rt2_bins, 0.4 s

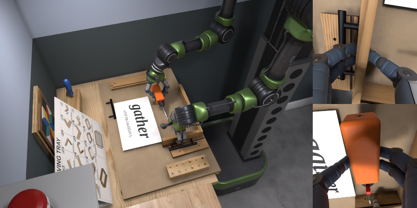R 497 -66 953, -6 14 -99, -100 -1 6, 35, tips 0 -26 145, 12 26 146, -12 26 146. L 474 184 913, 0 9 -100, 1 -100 -9, 14, tips 0 12 146, 12 -18 146, -12 -19 147. Base. Camera 734 798 1951, -16 -62 -77, -96 28 -3

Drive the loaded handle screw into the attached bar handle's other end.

0 128 128 128 128 128 128 215 128 128 128 128 128 128 128 128 128 128 128 128 128 128 128 255 128 104 110 128 150 117 128 151 117 128 128 128
